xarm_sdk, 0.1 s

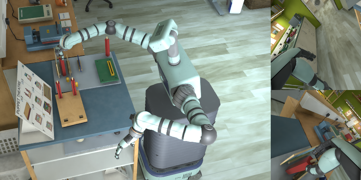R 683 -409 168, 0 0 -100, 44 -90 0, 31, tips 13 18 105, 17 61 106, 4 61 105. L 462 402 203, 0 0 -100, -91 -42 0, 81, tips 13 10 103, 18 -89 104, 3 -90 105. Base. Camera 676 1229 1525, -20 -66 -72, -96 27 3
right.set_servo_cartesian([683.5, -409.1, 168.1, 179.9, 0.2, 26.0])
right.set_gripper_position(330)
right.move_thumb(12.6, 17.5, 104.6)
right.move_index(17.5, 61.5, 105.7)
right.move_middle(3.7, 61.4, 105.4)
left.set_servo_cartesian([462.1, 402.2, 203.1, 180.0, 0.1, -65.1])
left.set_gripper_position(850)
left.move_thumb(12.7, 10.3, 103.3)
left.move_index(17.8, -89.0, 104.3)
left.move_middle(3.4, -89.5, 105.2)
base.move(0.0, 0.0, 0.0)

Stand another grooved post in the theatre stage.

right.set_servo_cartesian([683.1, -408.4, 144.5, 179.9, 0.1, 26.1])
right.set_gripper_position(241)
right.move_thumb(12.6, 21.5, 104.6)
right.move_index(17.5, 55.5, 105.7)
right.move_middle(3.7, 56.4, 105.4)
left.set_servo_cartesian([462.0, 402.1, 203.4, 180.0, 0.1, -65.1])
base.move(0.0, -0.1, 0.0)
